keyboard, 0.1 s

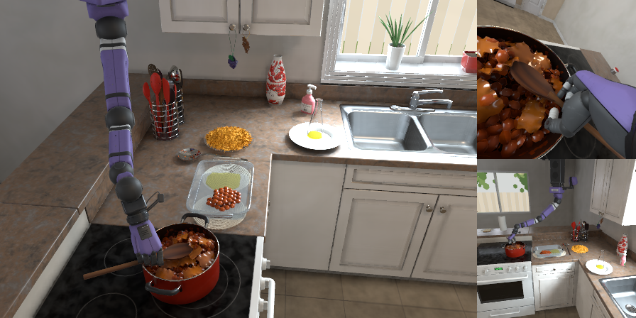R -258 929 841, -2 100 6, 50 6 -86, 9, tips 17 28 104, 18 67 105, 7 36 87, -9 31 78, -18 32 70. Base. Camera 1032, 0 55 83, 100 0 0

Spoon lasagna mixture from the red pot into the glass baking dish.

-
